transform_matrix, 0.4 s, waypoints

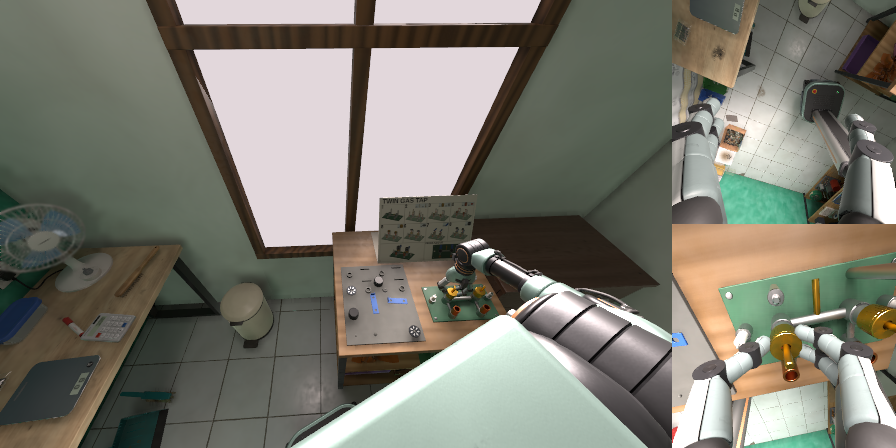R 299 -600 85, -6 -7 -100, -50 -86 9, 25, tips 0 -21 145, 12 19 146, -12 22 146. L 388 452 521, 1 -1 -100, 0 -100 1, 126, tips 0 75 145, 12 -74 147, -12 -74 147. Base. Head -26 46. Camera 124 -35 862, 63 -30 -72, -43 -90 0
right matrix: 0.865 -0.498 -0.063 0.299 -0.502 -0.862 -0.073 -0.600 -0.018 0.095 -0.995 0.085; gripper: 0.025; thumb: 0.000 -0.021 0.145; index: 0.012 0.019 0.146; middle: -0.012 0.022 0.146
left matrix: 1.000 0.000 0.013 0.388 0.000 -1.000 -0.007 0.452 0.013 0.007 -1.000 0.521; gripper: 0.126; thumb: 0.000 0.075 0.145; index: 0.012 -0.074 0.147; middle: -0.012 -0.074 0.147
base: 0.000 0.000 0.000
head: -0.449 0.801

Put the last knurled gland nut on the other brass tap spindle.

right matrix: 0.205 -0.974 -0.098 0.299 -0.979 -0.206 -0.001 -0.602 -0.020 0.096 -0.995 0.084; gripper: 0.010; thumb: 0.000 -0.009 0.141; index: 0.012 0.011 0.144; middle: -0.012 0.010 0.143
left matrix: 1.000 0.000 0.015 0.389 0.001 -1.000 -0.005 0.452 0.015 0.005 -1.000 0.521
